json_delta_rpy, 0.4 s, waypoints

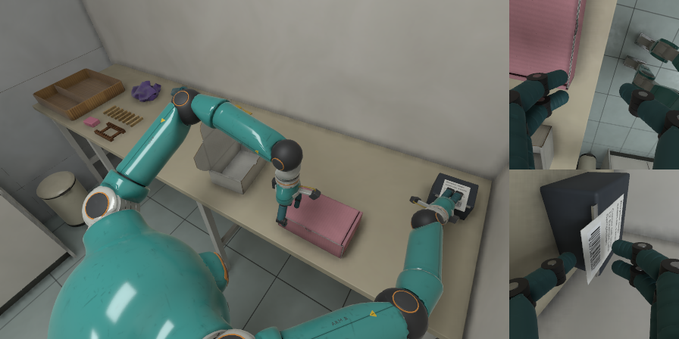R 845 -333 86, 89 -6 -46, 47 10 88, 36, tips 0 -27 146, 12 26 147, -12 26 146. L 424 -31 185, 4 2 -100, -93 -35 -5, 52, tips 0 35 146, 12 -34 147, -12 -34 147. Base. Camera 74 -355 855, 43 56 -71, 73 -68 -10

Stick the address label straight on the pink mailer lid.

{"right": {"position": {"x": 11.3, "y": -1.3, "z": -5.8}, "rotation": {"roll": 0.1, "pitch": 0.2, "yaw": 0.0}, "grip": 0.29, "thumb": {"thumb_x": 0.0, "thumb_y": 0.4, "thumb_z": 0.2}, "index": {"index_x": 0.0, "index_y": 0.3, "index_z": -0.1}, "middle": {"middle_x": 0.0, "middle_y": -0.2, "middle_z": 0.1}}, "left": {"position": {"x": 0.0, "y": -0.4, "z": -0.7}, "rotation": {"roll": -0.1, "pitch": 0.0, "yaw": 0.0}, "thumb": {"thumb_x": 0.0, "thumb_y": -0.5, "thumb_z": 0.1}, "index": {"index_x": 0.0, "index_y": -0.5, "index_z": 0.4}, "middle": {"middle_x": 0.0, "middle_y": -0.1, "middle_z": -0.1}}, "base": {"forward": -0.1, "left": -0.7, "turn_left": 0.0}}
